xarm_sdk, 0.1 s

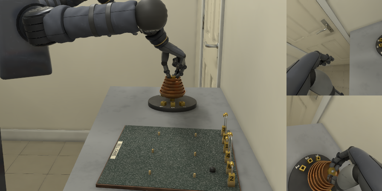R 561 -171 120, 0 0 -100, 100 -8 1, 16, tips 16 32 124, 23 62 125, 6 62 125, -10 42 57, -22 41 51. L 484 105 247, 0 0 -100, -100 0 0, 96, tips 15 12 123, 21 -106 124, 4 -106 125, -13 -107 122, -28 -104 102. Base. Camera -248 -1460 491, 45 85 -29, 88 -47 0
right.set_servo_cartesian([561.3, -170.8, 119.8, 179.7, 0.1, 85.5])
right.set_gripper_position(140)
right.move_thumb(15.7, 31.5, 124.0)
right.move_index(23.2, 62.5, 124.9)
right.move_middle(5.8, 62.1, 125.2)
right.move_ring(-10.3, 41.8, 56.7)
right.move_little(-21.8, 40.6, 51.2)
left.set_servo_cartesian([483.8, 104.8, 247.3, 179.9, 0.0, -90.0])
left.set_gripper_position(850)
left.move_thumb(15.1, 12.0, 123.1)
left.move_index(21.1, -105.7, 124.2)
left.move_middle(4.0, -106.2, 125.3)
left.move_ring(-12.5, -106.9, 121.6)
left.move_little(-28.1, -104.4, 102.2)
base.move(0.0, 0.0, 0.0)

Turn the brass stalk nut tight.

right.set_servo_cartesian([561.7, -170.7, 119.6, 179.7, 0.1, 78.0])
right.set_gripper_position(5)
right.move_thumb(23.2, 59.6, 112.0)
right.move_index(21.6, 49.0, 120.0)
right.move_middle(5.5, 49.2, 119.6)
right.move_ring(-10.5, 42.0, 56.6)
right.move_little(-21.2, 40.6, 51.9)
left.set_servo_cartesian([484.3, 105.2, 247.0, 179.9, 0.0, -90.0])
